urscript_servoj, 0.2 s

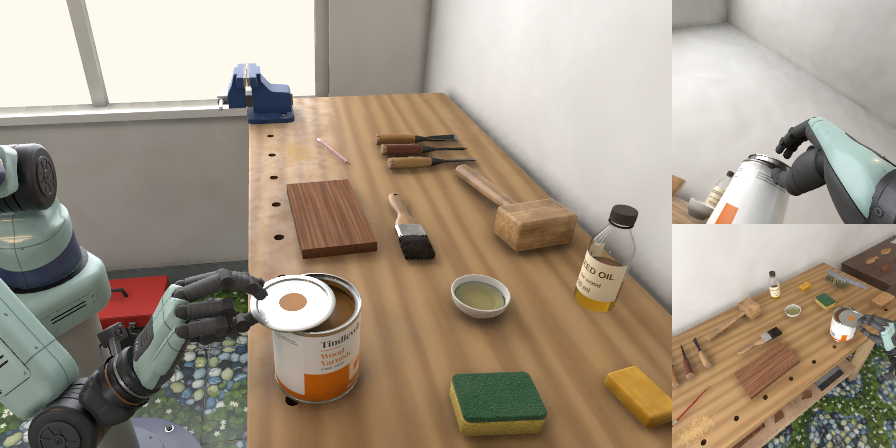R joints 134 58 33 94 101 92 -152, 26 -590 123, 82 -57 -4, 3 -2 100, 21, tips 15 29 124, 24 65 126, 6 65 125, -10 40 66, -22 39 60. Camera -278 -934 510, 68 51 -53, 60 -80 1
servoj([2.3378, 1.0151, 0.5806, 1.6375, 1.7633, 1.5996, -2.6588])
rq_move(199)
set_thumb([0.015, 0.029, 0.124])
set_index([0.024, 0.065, 0.126])
set_middle([0.006, 0.065, 0.125])
set_ring([-0.010, 0.040, 0.066])
set_little([-0.022, 0.039, 0.060])

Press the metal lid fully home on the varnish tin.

servoj([2.3645, 0.9763, 0.5597, 1.6693, 1.7423, 1.5938, -2.6402])
rq_move(198)
set_thumb([0.015, 0.028, 0.124])
set_index([0.023, 0.065, 0.126])
set_little([-0.021, 0.039, 0.060])
